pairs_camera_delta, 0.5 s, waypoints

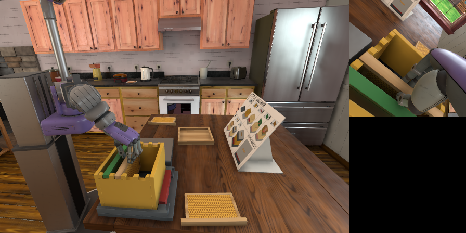R -154 134 596, -4 92 38, 100 5 -2, 16, tips 15 30 123, 21 61 123, 4 61 123, -13 60 120, -28 58 108. Base. Camera 494, -3 -93 -37

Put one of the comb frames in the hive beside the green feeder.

position x=+1 y=-9 z=-4 grip=+8 thumb thumb_x=+0 thumb_y=-2 thumb_z=-1 index index_x=+0 index_y=+4 index_z=+1 middle middle_x=+0 middle_y=+4 middle_z=+0 ring ring_x=+0 ring_y=+4 ring_z=+0 little little_x=+0 little_y=+4 little_z=+0
